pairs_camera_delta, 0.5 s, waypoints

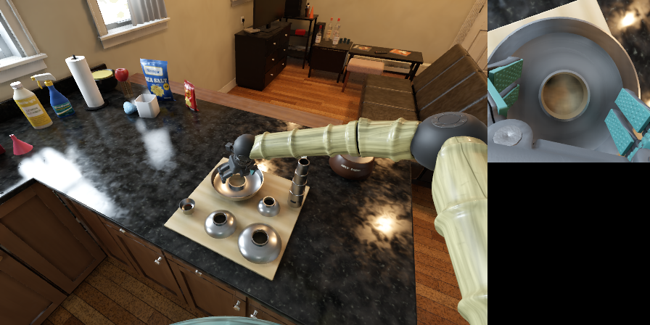R -29 46 952, -17 40 90, 92 -27 29, 112. Base. Head 18 42. Camera 740, 0 -74 -67

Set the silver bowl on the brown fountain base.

position x=-2 y=+17 z=+23 rotation rx=+0.5 ry=-0.1 rz=+0.0 grip=+1
